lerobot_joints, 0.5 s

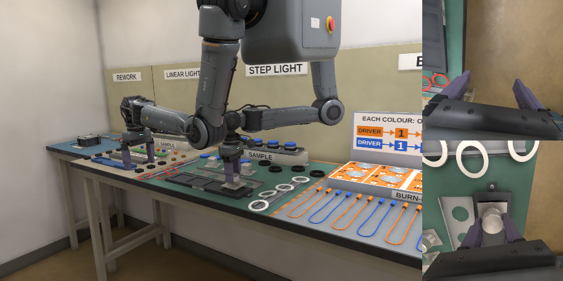R joints -9 11 -49 109 3 -95 39, 241 -12 64, 0 0 -100, -15 99 0, 44. L joints 13 -3 -2 91 -11 -104 13, 500 200 132, 0 0 -100, 0 100 0, 94. Torso joints 570. Base. Camera -465 897 450, 65 -73 -21, -76 -65 -6
{"right_j1.pos": -9.1, "right_j2.pos": 11.0, "right_j3.pos": -49.3, "right_j4.pos": 109.0, "right_j5.pos": 2.6, "right_j6.pos": -94.9, "right_j7.pos": 38.8, "right_grip.pos": 47, "left_j1.pos": 12.5, "left_j2.pos": -3.1, "left_j3.pos": -1.7, "left_j4.pos": 90.9, "left_j5.pos": -11.3, "left_j6.pos": -103.8, "left_j7.pos": 13.3, "left_grip.pos": 100, "t1.pos": 569.5, "forward.pos": 0.0, "left.pos": 0.0, "turn_left.pos": 0.0}

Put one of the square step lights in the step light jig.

{"right_j1.pos": -9.2, "right_j2.pos": 10.9, "right_j3.pos": -49.1, "right_j4.pos": 108.4, "right_j5.pos": 2.6, "right_j6.pos": -94.3, "right_j7.pos": 38.7, "right_grip.pos": 41, "left_j1.pos": 12.5, "left_j2.pos": -3.1, "left_j3.pos": -1.7, "left_j4.pos": 90.9, "left_j5.pos": -11.3, "left_j6.pos": -103.8, "left_j7.pos": 13.3, "left_grip.pos": 100, "t1.pos": 569.5, "forward.pos": 0.0, "left.pos": 0.0, "turn_left.pos": 0.0}
